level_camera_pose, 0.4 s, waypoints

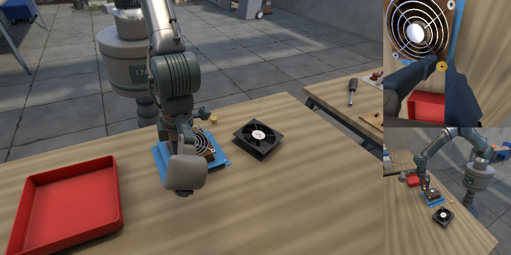R -29 423 323, 0 100 0, 26 0 -97, 22. Camera 503, 0 68 73, 100 -1 0
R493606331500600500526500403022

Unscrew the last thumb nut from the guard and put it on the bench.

R495606333499600501594501467000
